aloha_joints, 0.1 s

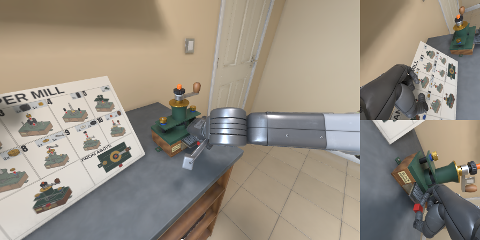R joints 126 33 -100 113 -123 71 -137, 578 -79 54, 38 -32 -87, 78 61 12, 6, tips 17 32 107, 18 60 108, 6 45 63, -10 43 56, -22 42 51. L joints 161 62 -86 101 104 -109 41, 396 317 304, 0 0 -100, -100 0 0, 14, tips 17 -27 106, 17 -68 108, 6 -44 74, -10 -40 66, -21 -39 59. Torso joints 132. Base. Head 0 17. Camera 216 1 366, 85 0 -52, 0 -100 0
[2.817, 1.081, -1.505, 1.757, 1.808, -1.907, 0.719, 0.15, 0.017, -0.027, 0.106, 0.017, -0.068, 0.108, 0.006, -0.044, 0.074, -0.010, -0.040, 0.066, -0.021, -0.039, 0.059, 2.204, 0.575, -1.747, 1.973, -2.145, 1.231, -2.393, 0.06, 0.017, 0.032, 0.107, 0.018, 0.060, 0.108, 0.006, 0.045, 0.063, -0.010, 0.043, 0.056, -0.022, 0.042, 0.051, 0.132, 0.000, 0.000, 0.000, -0.001, 0.297]

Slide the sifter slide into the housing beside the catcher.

[2.817, 1.081, -1.505, 1.757, 1.808, -1.907, 0.719, 0.15, 0.017, -0.027, 0.106, 0.017, -0.068, 0.108, 0.006, -0.044, 0.074, -0.010, -0.040, 0.066, -0.021, -0.039, 0.059, 2.204, 0.576, -1.747, 1.974, -2.147, 1.231, -2.390, 0.00, 0.018, 0.040, 0.103, 0.020, 0.050, 0.102, 0.006, 0.045, 0.063, -0.010, 0.044, 0.055, -0.021, 0.041, 0.051, 0.132, 0.000, 0.000, -0.001, 0.000, 0.299]
